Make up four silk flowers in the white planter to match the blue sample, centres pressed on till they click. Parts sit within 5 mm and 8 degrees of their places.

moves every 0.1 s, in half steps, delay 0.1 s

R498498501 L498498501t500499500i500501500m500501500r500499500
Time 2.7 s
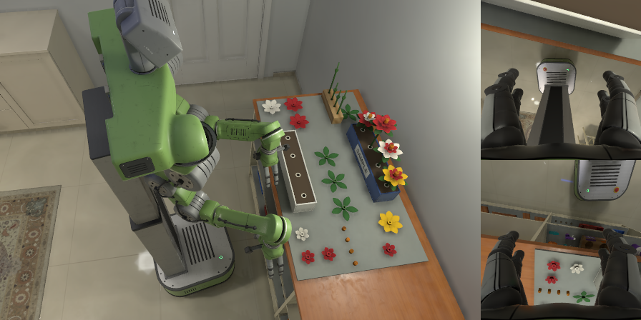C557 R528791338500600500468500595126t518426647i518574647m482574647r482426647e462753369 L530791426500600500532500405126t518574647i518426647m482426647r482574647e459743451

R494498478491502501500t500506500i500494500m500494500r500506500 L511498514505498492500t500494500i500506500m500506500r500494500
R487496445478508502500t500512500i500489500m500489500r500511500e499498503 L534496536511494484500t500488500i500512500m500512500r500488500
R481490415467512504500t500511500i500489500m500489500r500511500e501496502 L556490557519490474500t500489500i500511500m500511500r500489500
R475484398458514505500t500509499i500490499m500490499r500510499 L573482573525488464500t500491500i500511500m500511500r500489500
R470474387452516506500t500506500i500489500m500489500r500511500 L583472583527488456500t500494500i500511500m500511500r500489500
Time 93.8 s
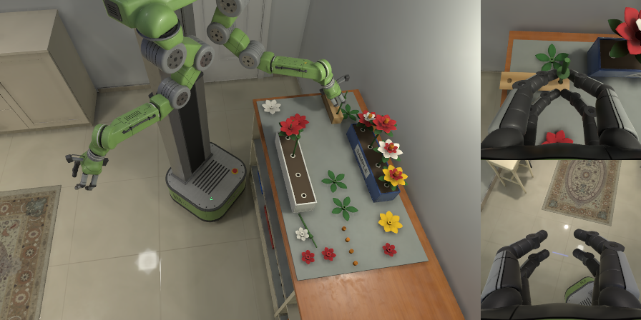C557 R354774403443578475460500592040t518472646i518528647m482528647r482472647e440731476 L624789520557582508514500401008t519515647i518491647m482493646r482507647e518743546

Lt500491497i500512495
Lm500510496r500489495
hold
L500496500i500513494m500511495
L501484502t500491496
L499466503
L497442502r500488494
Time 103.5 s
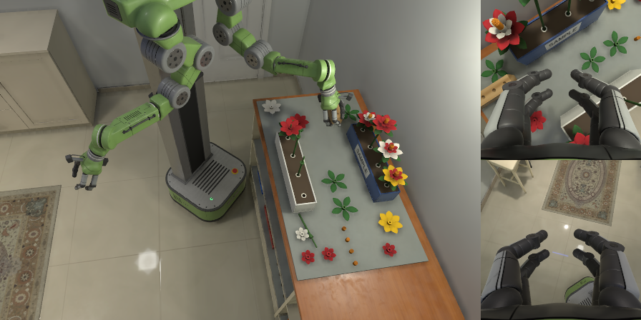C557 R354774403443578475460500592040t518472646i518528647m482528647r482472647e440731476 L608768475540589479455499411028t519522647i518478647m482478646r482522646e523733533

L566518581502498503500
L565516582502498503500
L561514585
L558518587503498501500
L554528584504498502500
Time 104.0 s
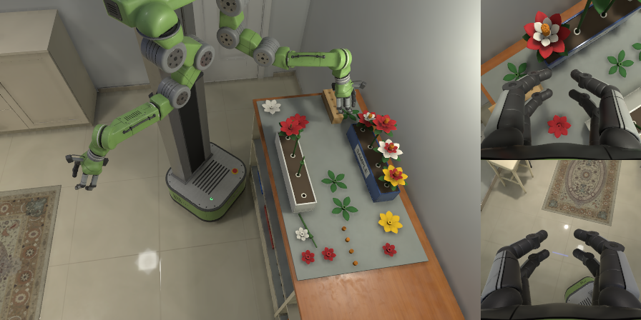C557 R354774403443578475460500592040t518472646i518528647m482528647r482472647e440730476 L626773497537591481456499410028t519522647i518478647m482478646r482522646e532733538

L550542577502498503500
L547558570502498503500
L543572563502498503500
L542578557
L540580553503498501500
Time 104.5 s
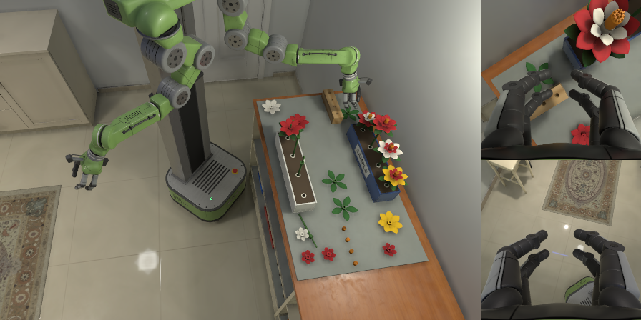C557 R354774403443578475460500592040t518472646i518528647m482528647r482472647e440730476 L639788515533593483458499409028t519522647i518478647m482478646r482522646e542733543

L537582552504498502500
L535580549
L532574544503498501500
L524564535
L515550521
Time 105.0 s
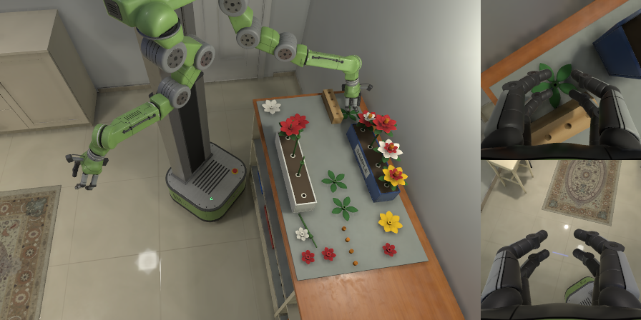C557 R354774403443578475460500592040t518472646i518528647m482528647r482472647e440730476 L648807527531594485459499409028t519522647i518478647m482478646r482522646e553734547

L505532509
L499512503
hold
L497498499500500500500
hold
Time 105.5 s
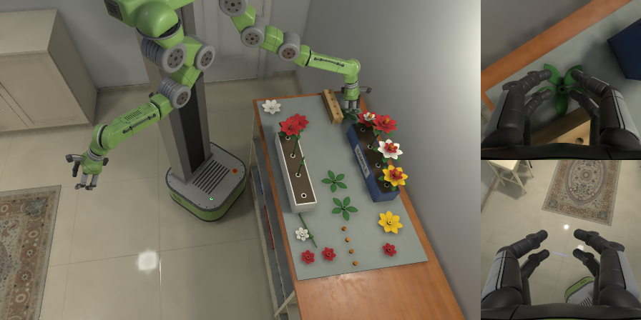C557 R354774403443578475460500592040t518472646i518528647m482528647r482472647e440730476 L650815531531594486459500409028t519522647i518478647m482478646r482522646e557733548

hold
L498512497
L499522494
L499520494
L499512498
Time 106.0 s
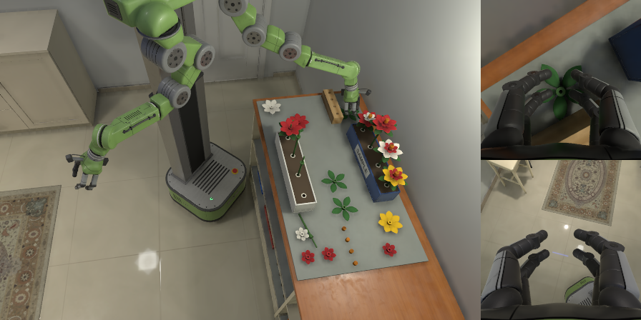C557 R354774403443578475460500592040t518472646i518528647m482528647r482472647e440730476 L651818530531594486459500409028t519522647i518478647m482478646r482522646e559733547

hold
hold
hold
Lm500499501
hold
Lt499497500i500504500m500501501r500498501
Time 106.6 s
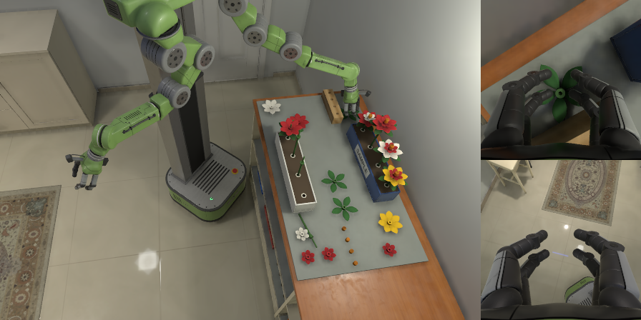C557 R354774403443578475460500592040t518472646i518528647m482528647r482472647e440730476 L651819530531594486459500409028t519522647i518478647m482479646r482522646e559733547

L497504499t499491500i500509500m500507501r500493501
Lt500493500i500506499m500505500r500494500
Lt500496499i500507498m500507498r500494498
L498504501t500497499i500506498m500507498r500494498
Lt500497499i500505499
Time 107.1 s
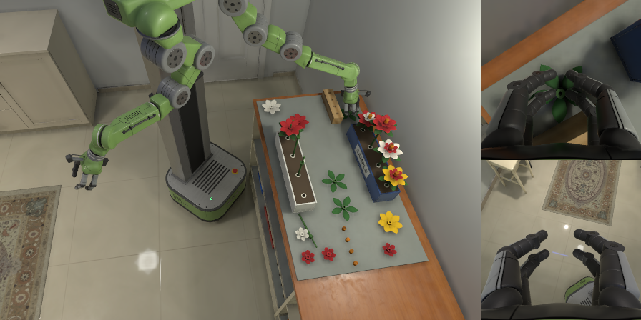C557 R354774403443578475460500592040t518472646i518528647m482528647r482472647e440730476 L651819530531594486459500409012t518514646i518486646m482485646r482515646e560733547

hold
hold
L497500499
L497486499
L497470499
L498446501
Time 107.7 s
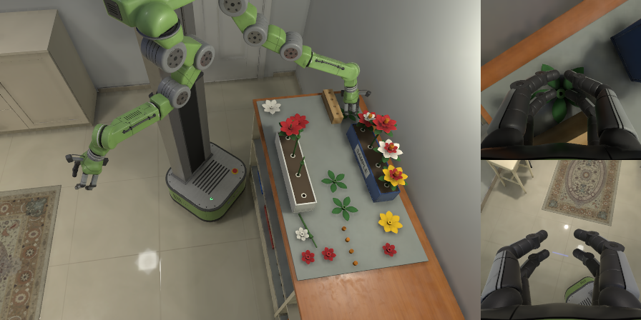C557 R354774403443578475460500592040t518472646i518528647m482528647r482472647e440730476 L651819530531594486459500409006t518512646i518490645m482486646r482515646e559733547

L498430501t500499500i500502500m500503500r500497500
L497422499m500502500r500498500e487494501
L494422494t500499501i500499501m500499501r500500501
L483432480t500499500i500502500m500502500r500498500
L471448464t500500501i500498501m500498501r500501501
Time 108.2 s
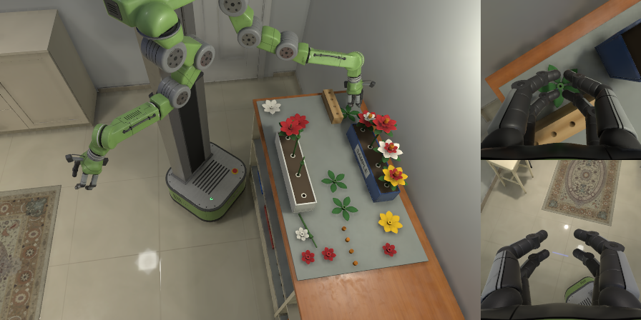C557 R354774403443578475460500592040t518472646i518528647m482528647r482472647e440730476 L650801529532594486459500409004t518511646i518491645m482491645r482510645e554732548

L460472450t500498500i500502500m500502500r500498500
L453492442t500497499i500503499m500503499r500497499
L451506439t500500501i500498501m500499501r500501501
L452512440t500501501i500497501
L452516440m500497501r500502501
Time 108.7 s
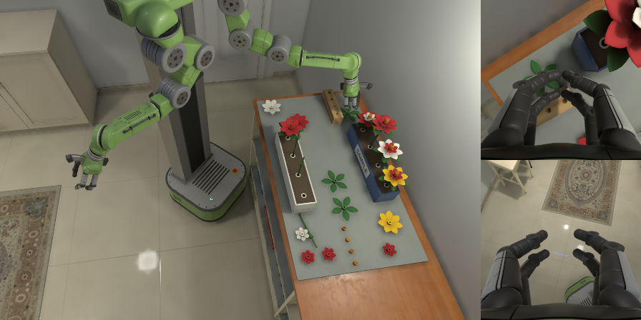C557 R354774403443578475460500592040t518472646i518528647m482528647r482472647e440730476 L640795516532594486459500409000t518509646i518493645m482492646r482508646e545734543

L453518442
L451518443
L453516442
L452518440
L452520440
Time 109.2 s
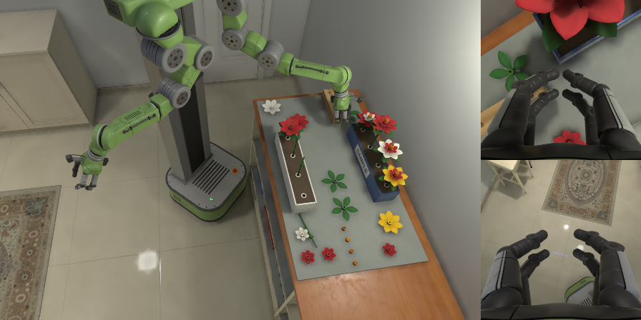C557 R354774403443578475460500592040t518472646i518528647m482528647r482472647e440730476 L628800500531594486459500409004t518510647i518490646m482490647r482510647e537738539

L456522440
L461524440
L468530440
L474536443
L486544450
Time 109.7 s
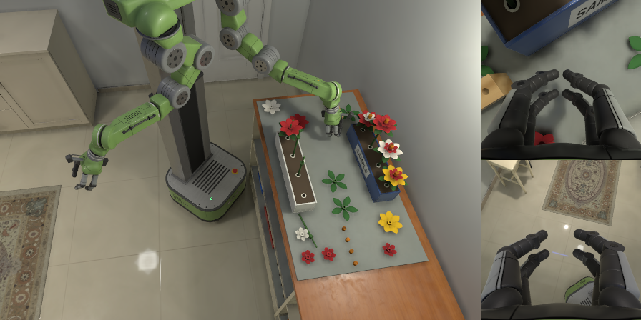C557 R354774403443578475460500592040t518472646i518528647m482528647r482472647e440730476 L617807484531594486459500409004t518510647i518490646m482490647r482510647e532740533

L493552462
L496544479
L499532494
L499516503
hold
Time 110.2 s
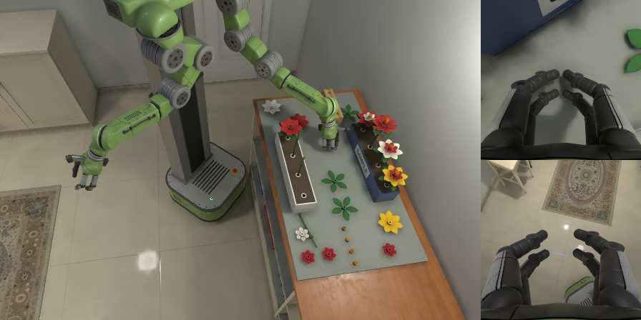C557 R354774403443578475460500592040t518472646i518528647m482528647r482472647e440730476 L615818475531594486459500409004t518510647i518490646m482490647r482510647e535741528

hold
L498498501
hold
hold
L500500500
L499500498
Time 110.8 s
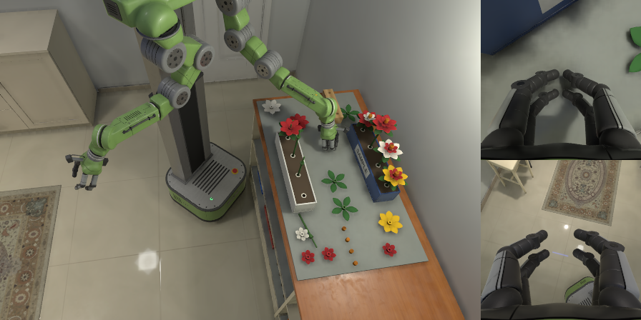C557 R354774403443578475460500592040t518472646i518528647m482528647r482472647e440730476 L615819475531594486459500409004t518510647i518490646m482490647r482510647e535741528

hold
hold
hold
L499480503
L499462503
L498442501
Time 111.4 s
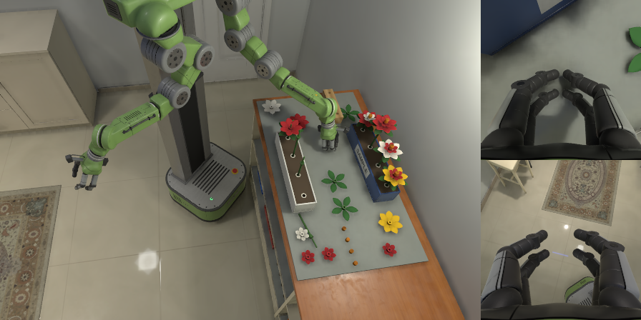C557 R354774403443578475460500592040t518472646i518528647m482528647r482472647e440730476 L615818475531594486459500409004t518510647i518490646m482490647r482510647e534741528

L498432501
L498430501e497488502
L499436503e500490500
L499450503
L501462502
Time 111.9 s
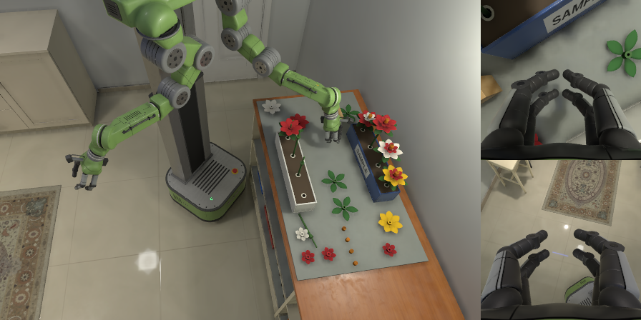C557 R354774403443578475460500592040t518472646i518528647m482528647r482472647e440730476 L614802475532594485459500409004t518510647i518490646m482490647r482510647e532738529

L500480500
hold
hold
hold
L508502521t500505500i500495500m500495500r500505500
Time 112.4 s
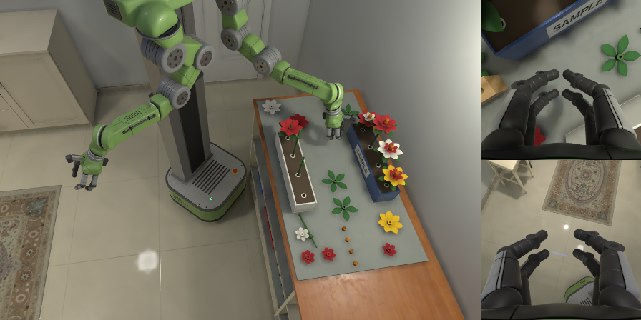C557 R354774403443578475460500592040t518472646i518528647m482528647r482472647e440730476 L615797474531594486459500409004t518510647i518490646m482490647r482510647e533737529

L519504542500502500500t500511500i500489500m500489500r500511500
L529506562500504500500t500511500i500489500m500489500r500511500
L537508576500504500500
L544510583500504500500
L548510586500506500500
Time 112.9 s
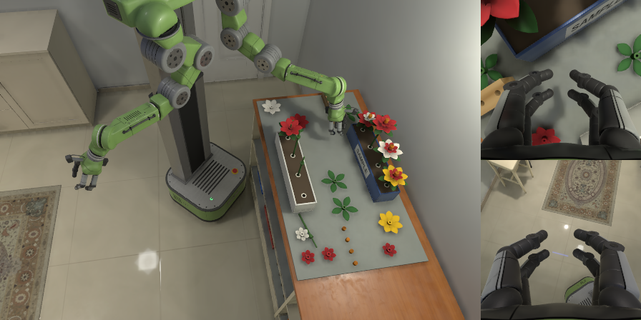C557 R354774403443578475460500592040t518472646i518528647m482528647r482472647e440730476 L621798486531594485457500410026t518521647i518479646m482479647r482521647e534737534

L552510585
L553512583500502500500
L556510580499502498500
L558512579502504499500
L559518577502504499500
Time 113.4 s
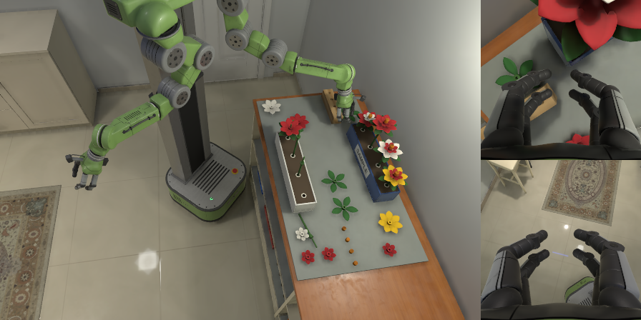C557 R354774403443578475460500592040t518472646i518528647m482528647r482472647e440730476 L635802508530594484454499411028t518522647i518478647m482478647r482522647e543737541

L556524576502506499500
L545536569499508498500
L534542556499508498500
L519540535
L510532520
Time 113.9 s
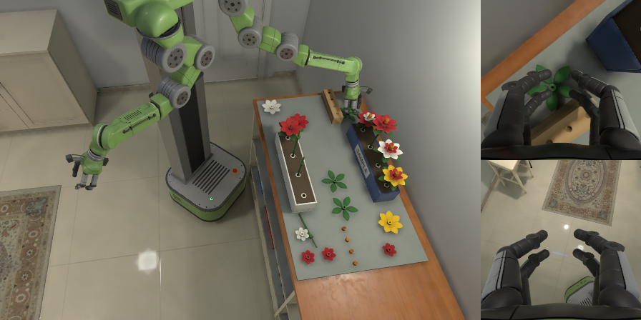C557 R354774403443578475460500592040t518472646i518528647m482528647r482472647e440730476 L648810526528594482448499415028t518522647i518478647m482478647r482522647e556732547

L501518506
L498504501
hold
hold
hold
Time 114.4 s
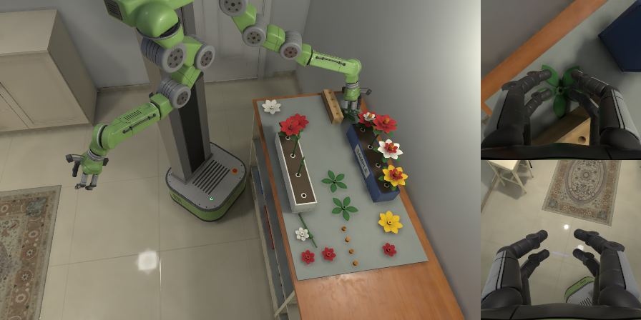C557 R354774403443578475460500592040t518472646i518528647m482528647r482472647e440730476 L650815529529594482448499415028t518522647i518478647m482478647r482522647e559732548

hold
L498510501502502499500
L498522501
L497522502
L498512501
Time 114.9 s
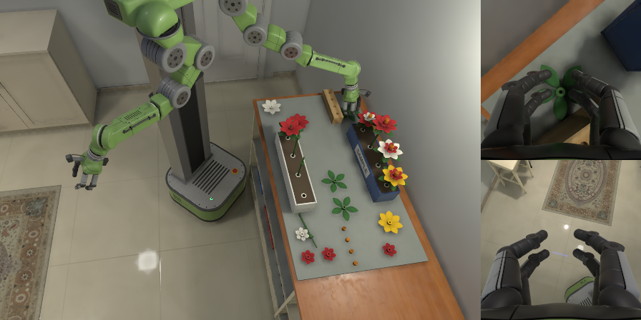C557 R354774403443578475460500592040t518472646i518528647m482528647r482472647e440730476 L650818529529594482447500415028t518522647i518478647m482478647r482522647e560732548

L498504501
hold
hold
hold
L496504500t500493499i500505500m500505500r500495500
Lt500488499i500511500m500510500r500489500
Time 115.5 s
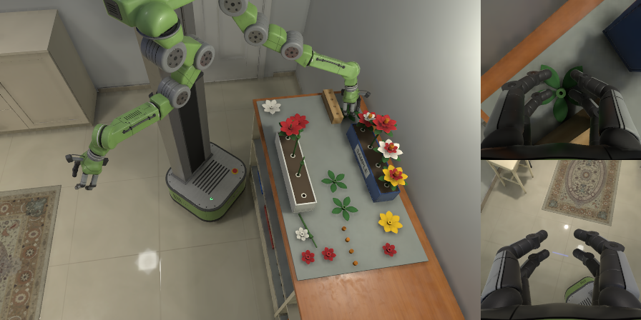C557 R354774403443578475460500592040t518472646i518528647m482528647r482472647e440730476 L650819529529594482447500415028t518522647i518478647m482478646r482522646e560732548

Lt500497499i500504499m500503499r500497499
L498504501t500497499i500506498m500505499r500495499
Lt500497499i500505498m500505498r500495498
Lm500505499r500495499
hold
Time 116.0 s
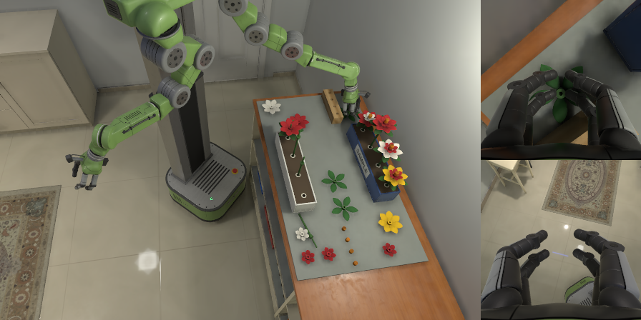C557 R354774403443578475460500592040t518472646i518528647m482528647r482472647e440730476 L650819529529594482447500415008t518512645i518488645m482485645r482515646e561732548

L497498502i500501500
L497486502
L498468501
L501446502m500504499
L497434499e484500500
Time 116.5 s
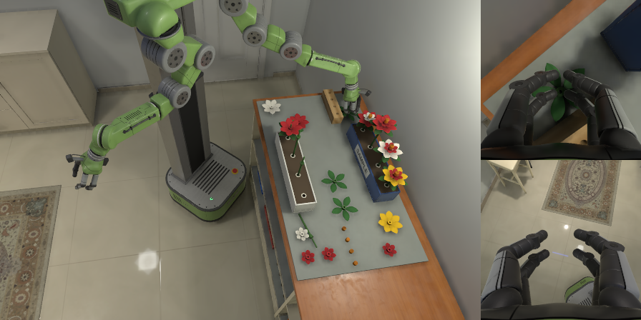C557 R354774403443578475460500592040t518472646i518528647m482528647r482472647e440730476 L650815529529594482447500415005t518511645i518489645m482488645r482512645e559732548

L484442482r500498500
L468460459t500501502i500498502m500498502r500502502
L457480444t500502501i500498501m500498501r500502501
L452494440t500499500i500503500m500502500r500498500
L451504439t501500500i500499500m500500501r500501500
